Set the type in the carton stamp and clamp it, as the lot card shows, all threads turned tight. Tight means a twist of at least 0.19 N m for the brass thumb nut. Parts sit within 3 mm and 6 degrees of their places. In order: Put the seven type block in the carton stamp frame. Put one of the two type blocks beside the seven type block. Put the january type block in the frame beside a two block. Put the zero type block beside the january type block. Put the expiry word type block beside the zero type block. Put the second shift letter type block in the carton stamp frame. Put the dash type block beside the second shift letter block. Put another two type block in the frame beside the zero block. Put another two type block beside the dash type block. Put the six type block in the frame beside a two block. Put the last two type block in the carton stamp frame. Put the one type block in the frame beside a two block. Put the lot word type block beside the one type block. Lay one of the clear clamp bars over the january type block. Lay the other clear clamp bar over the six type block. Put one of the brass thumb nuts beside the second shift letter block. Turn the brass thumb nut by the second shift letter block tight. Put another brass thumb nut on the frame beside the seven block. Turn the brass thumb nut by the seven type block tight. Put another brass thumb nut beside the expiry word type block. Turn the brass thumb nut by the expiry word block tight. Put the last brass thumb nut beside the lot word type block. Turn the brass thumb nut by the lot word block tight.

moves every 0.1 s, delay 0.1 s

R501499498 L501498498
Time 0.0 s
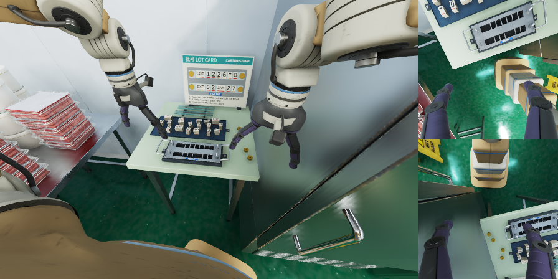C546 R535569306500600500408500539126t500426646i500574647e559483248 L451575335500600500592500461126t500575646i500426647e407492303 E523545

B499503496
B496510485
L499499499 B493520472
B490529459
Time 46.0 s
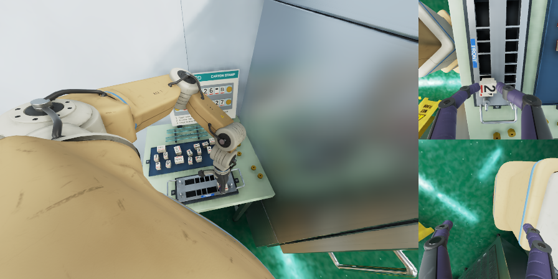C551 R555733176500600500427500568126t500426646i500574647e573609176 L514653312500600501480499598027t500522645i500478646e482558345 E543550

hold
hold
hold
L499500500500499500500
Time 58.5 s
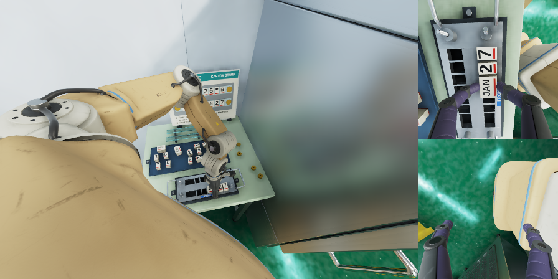C551 R555733176500600500427500568126t500426646i500574647e573609176 L506659309499600500520500402029t500523646i500477647e482556345 E543550

L495490502500496500500
L490484505500490500500t500502500i500498500
L480489511500474500500e480491509
L471495516500457501500
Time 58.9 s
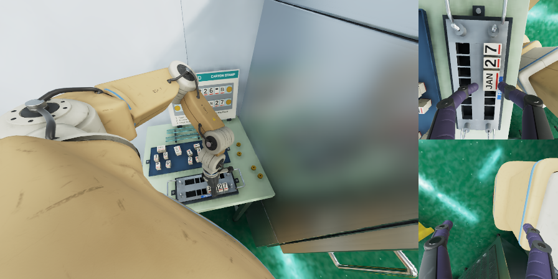C551 R555733176500600500427500568126t500426646i500574647e573609176 L503655311499600500532500405035t500526646i500474647e480554347 E543550

L467499518500450501500
L466500519500449500500
L467499519501450500500
L467499518501449501500
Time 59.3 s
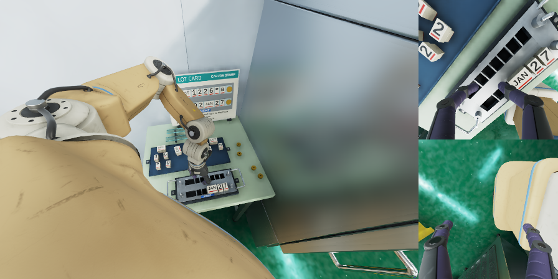C551 R556733176500600500427500568126t500426646i500574647e574609176 L489654319499600499587500451036t500526646i500474647e462553351 E543550

L466499518500449501500
L467499519500449500500e454494496
L467499519501449500500e456492494
L468499518501450500500e458493491
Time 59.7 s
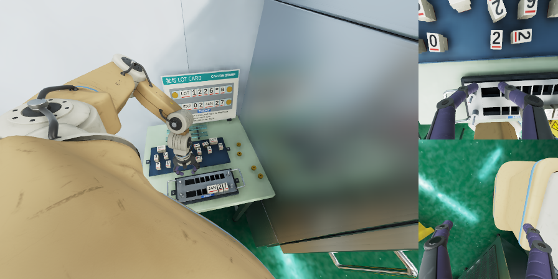C551 R556733176500600500427500568126t500426646i500574647e574609176 L475655328500600499596501527036t500526646i500474647e441551351 E543550

L467499517501450500500
L468499517501450500500
L468499518500450500500
L468499518500450500500
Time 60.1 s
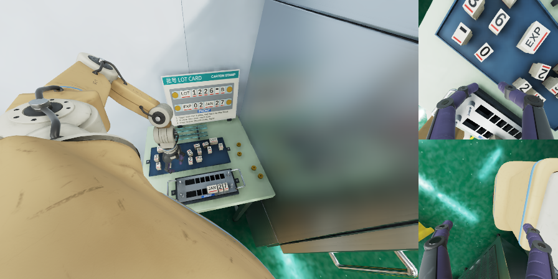C551 R556733176500600500427500568126t500426646i500574647e574609176 L459655337500600499541501591036t500526646i500474647e419548344 E543550

L473500515501459501500
L479501511501469501500
L488501506500483500500
L497500501500495500500
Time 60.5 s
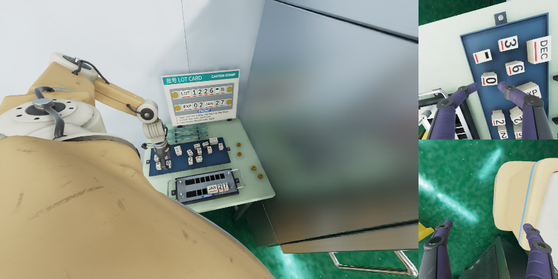C551 R556733176500600500427500568126t500426646i500574647e574609176 L450656342500600500496500600036t500526646i500474647e412547340 E543550

hold
hold
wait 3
L501498498
hold
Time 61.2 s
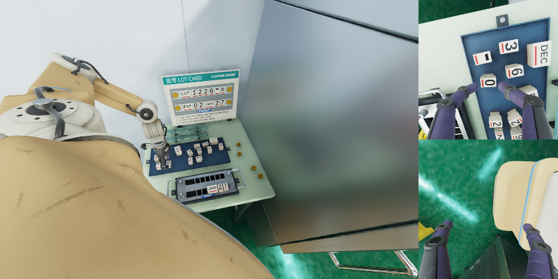C551 R556733176500600500427500568126t500426646i500574647e574609176 L450656343500600500495500600036t500526646i500474647e412547340 E543550

hold
hold
L498500499501499500500
L497503499
L498506499500499500500
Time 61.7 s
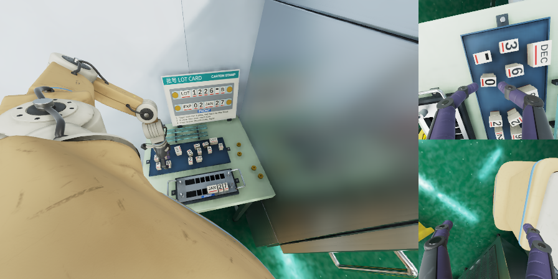C551 R556733176500600500427500568126t500426646i500574647e574609176 L450656342500600500494500600036t500526646i500474647e412547340 E543550

L499508499t500495500i500505500
L500506498t500496499i500506499
Lt500496500i500505500
L500499499t500496499i500506498
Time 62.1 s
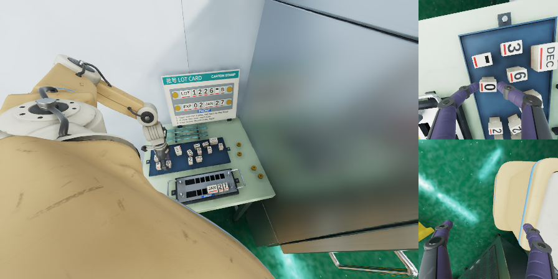C551 R556733176500600500427500568126t500426646i500574647e574609176 L449660342500600500493500600030t500523646i500477647e413548341 E543550

L501497499t500490497i500513496
L504487496t500487495i500519493
L509477491500499500500
L519477481500498500500t500487496i500519493
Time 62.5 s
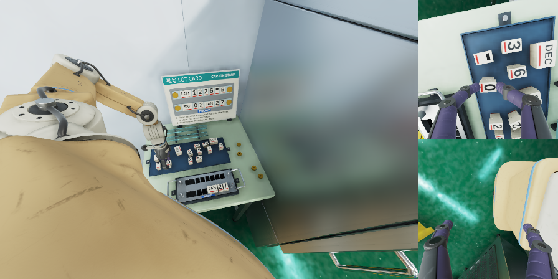C551 R556733176500600500427500568126t500426646i500574647e574609176 L451656341500600500493500600027t500522645i500478646e413547340 E543550

L530482472500498500500i500520493
L536484468500497500500
L538484468500497500500e544504521
L540484470500497500500t500488496i500519494
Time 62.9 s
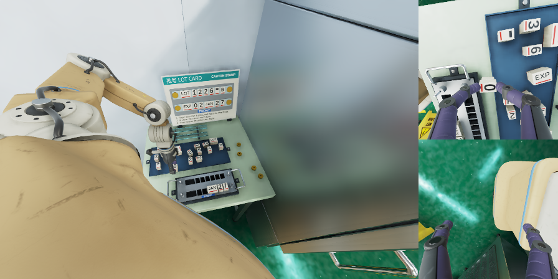C551 R556733176500600500427500568126t500426646i500574647e574609176 L464649330500600500489500599026t500521646i500478646e419548344 E543550

L542484474500497501500i500518494
L544487476499497501500t500489496i500517494
L543489477499497500500i500516494
L534495474500497500500t500490497i500516495
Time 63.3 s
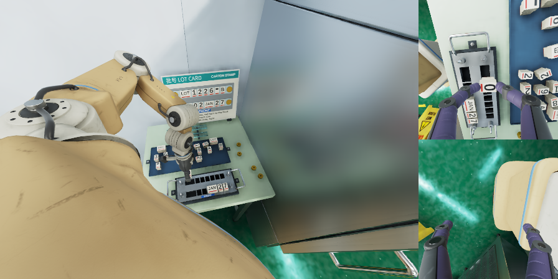C551 R556733176500600500427500568126t500426646i500574647e574609176 L482643319500600500485500599027t500522646i500478646e445549352 E543550

L522503472500498500500i500515495
L512513473499498500500
L504520478499498500500
L500522487500498499500e510519492
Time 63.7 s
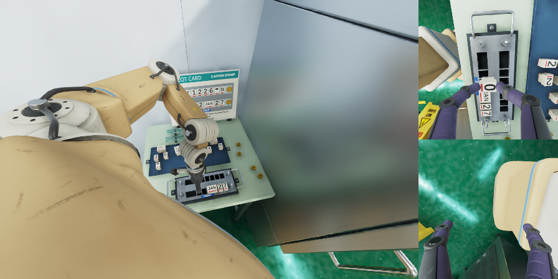C551 R555733176500600500427500568126t500426646i500574647e573609176 L491646308499600500482500598027t500522646i500478646e466554351 E543550

L500520495
L500512499
L500503500500500500500t500491497i500514495
L500499499
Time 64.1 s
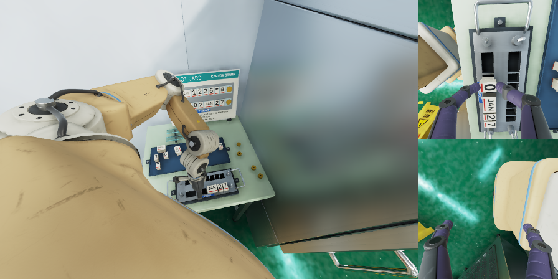C551 R556733176500600500427500568126t500426646i500574647e574609176 L491654306500600500481500598027t500522646i500478646e468561348 E543550

hold
L499499499
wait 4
L499499500
hold
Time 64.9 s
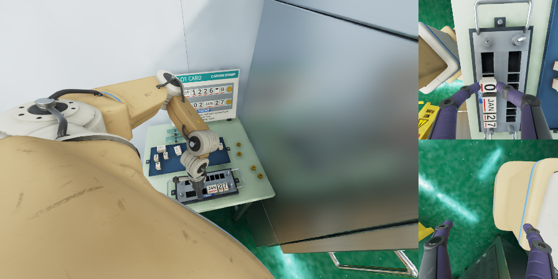C551 R556733176500600500427500568126t500426646i500574647e574609176 L491654306500600500481500598027t500522646i500478646e468561348 E543550

hold
L499499499
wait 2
L498500499
L497501499
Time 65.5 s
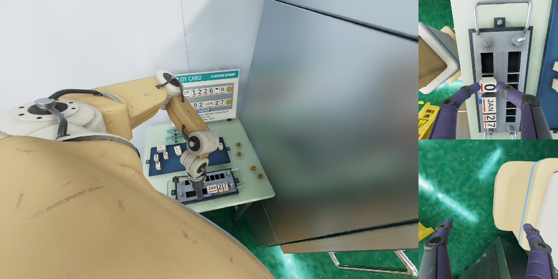C551 R556733176500600500427500568126t500426646i500574647e574609176 L491654306500600500481500598027t500522646i500478646e468561348 E543550

L498502499
L499503499
L500504499
L500505499
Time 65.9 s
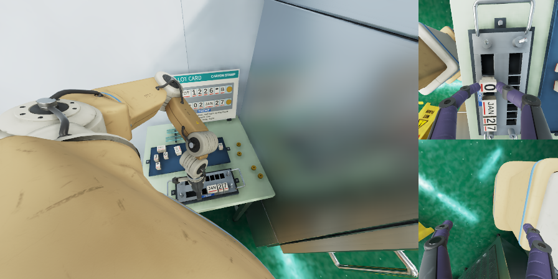C551 R556733176500600500427500568126t500426646i500574647e574609176 L491656306500600500481500598027t500522646i500478646e467562348 E543550

L499504499
L499504499
L499505500
L499504500
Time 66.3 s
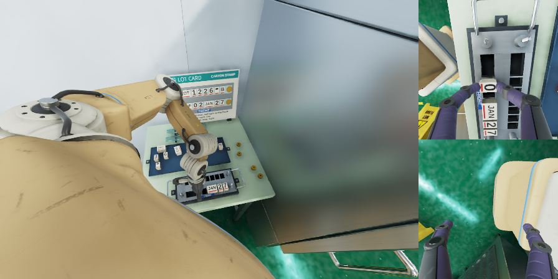C551 R556733176500600500427500568126t500426646i500574647e574609176 L491658306500600500481500598027t500522646i500478646e467564348 E543550

L500501499
L500500499t500490497i500515495
Lt500489496i500516494
Lt500488496i500517494
Lt500491497i500513496
Lt500497499i500504499
L499499499t500501500i500499500
L499498499t500503500i500497500
L499496500t500503500
